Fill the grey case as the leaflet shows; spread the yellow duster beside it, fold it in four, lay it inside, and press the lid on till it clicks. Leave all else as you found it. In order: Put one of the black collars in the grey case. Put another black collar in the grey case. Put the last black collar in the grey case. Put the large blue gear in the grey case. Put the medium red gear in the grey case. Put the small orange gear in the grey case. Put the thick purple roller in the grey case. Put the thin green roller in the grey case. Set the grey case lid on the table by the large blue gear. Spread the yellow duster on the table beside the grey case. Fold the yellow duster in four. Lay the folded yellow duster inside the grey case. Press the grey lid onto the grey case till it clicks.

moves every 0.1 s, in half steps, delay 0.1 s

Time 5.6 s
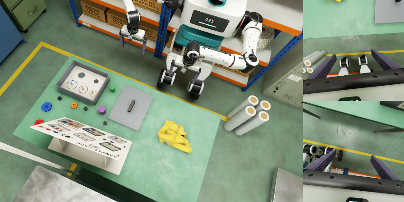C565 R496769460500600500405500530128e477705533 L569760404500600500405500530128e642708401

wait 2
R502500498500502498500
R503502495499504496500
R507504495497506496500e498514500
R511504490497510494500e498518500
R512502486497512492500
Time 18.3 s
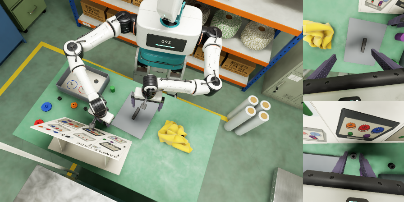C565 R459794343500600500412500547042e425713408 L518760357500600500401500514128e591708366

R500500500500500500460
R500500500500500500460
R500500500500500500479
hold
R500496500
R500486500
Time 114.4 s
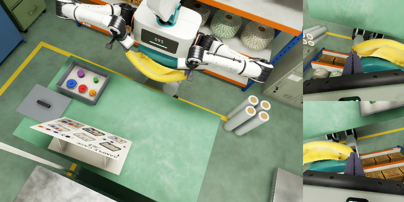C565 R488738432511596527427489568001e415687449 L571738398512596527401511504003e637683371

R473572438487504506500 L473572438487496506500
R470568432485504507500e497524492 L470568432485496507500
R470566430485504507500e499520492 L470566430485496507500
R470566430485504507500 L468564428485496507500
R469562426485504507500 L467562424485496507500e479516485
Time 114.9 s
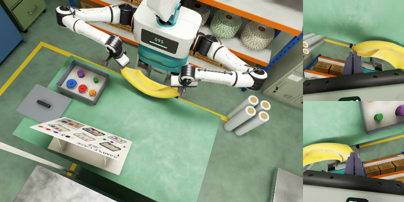C565 R481758416508598518430493571001e414696446 L564758381507598518400508499003e634690365

R467556424485504507500 L467558422485496507500e477512486
R465550425487504506500e505530481 L467552422487496504500
R467546422489504506500 L467544422488496504500
R467540422492504503500 L467538422490496504500
R467534422492504503500 L467534422492496503500
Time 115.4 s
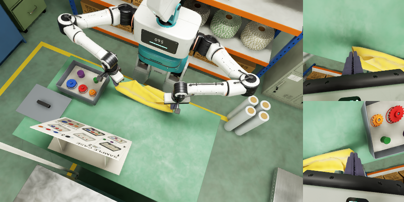C565 R472774395503600507433497574001e415704441 L556774361504600508400504494003e627695360

R467530420492506503500 L467532420492496503500e465510484
R467528420494506503500 L464528419492496503500e461508484
R467528420494504503500 L465526421494496503500e459512485
R467528420494504503500 L465526421494496503500e455516485
R467524420494504503500 L467526420494494503500e455516487
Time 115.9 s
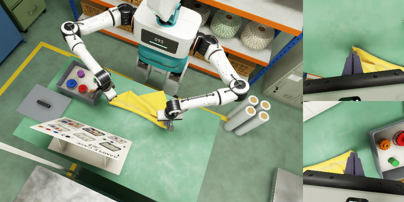C565 R463783374501600503436498577001e419709433 L547783340501600503400502491003e617699356

R467524424494504501500 L467524422
R473518436496504501500 L471520436496498501500
R479510447 L477516449496498501500
R482504454 L480512455
R483502460 L483510460
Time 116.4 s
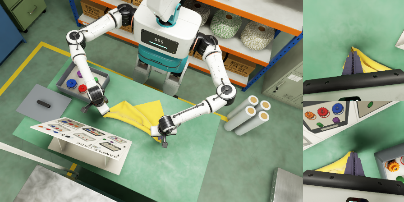C565 R456789355501600501439500579001e426712423 L539789321501600501401501487003e605704352

R486502466 L484510466
R490500473 L488508474498500500523
R493500485 L494504487
hold
hold
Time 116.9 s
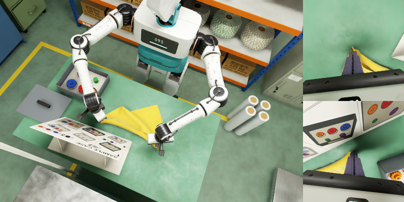C565 R453789347501600501439500579001e431713418 L536792313500600500401501487003e598707351

hold
hold
hold
hold
L509500490
L518498485
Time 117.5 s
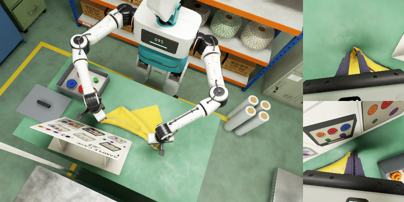C565 R453789347500600500439500579001e431713419 L536791313500600500401500487026e598707351

L520492485500496500500
L516482485500494500500
L505460493500486500500e505474503
L497440507500478500508
R502498502498504500500 L497440529500472500500
